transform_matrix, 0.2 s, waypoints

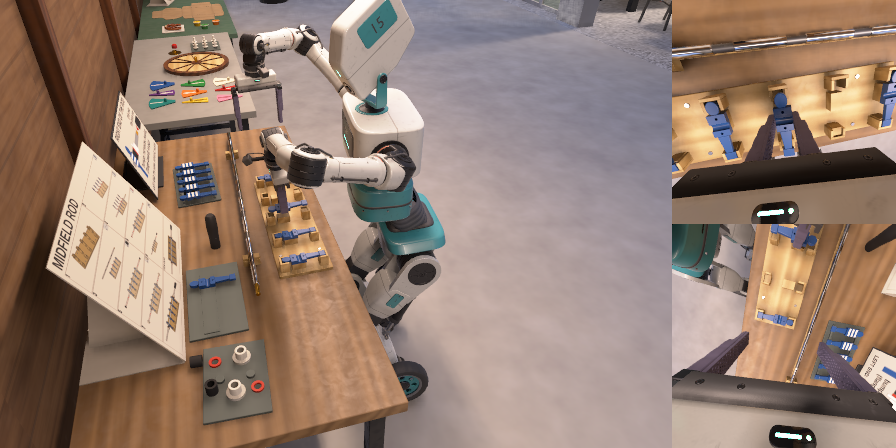R 413 -185 259, 0 0 -100, 98 22 0, 128. L 366 55 72, -5 -14 -99, 12 -98 13, 31. Base. Camera 382 1447 994, -11 -80 -59, -99 15 -2
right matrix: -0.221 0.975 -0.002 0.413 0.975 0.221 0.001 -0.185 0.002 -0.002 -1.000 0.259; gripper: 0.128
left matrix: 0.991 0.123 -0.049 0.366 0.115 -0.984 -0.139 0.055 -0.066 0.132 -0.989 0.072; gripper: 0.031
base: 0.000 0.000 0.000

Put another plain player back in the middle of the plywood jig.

right matrix: -0.219 0.976 -0.002 0.414 0.976 0.219 0.000 -0.187 0.001 -0.002 -1.000 0.259
left matrix: 0.991 0.123 -0.050 0.366 0.114 -0.983 -0.144 0.053 -0.067 0.137 -0.988 0.064; gripper: 0.000
base: -0.001 0.000 0.000
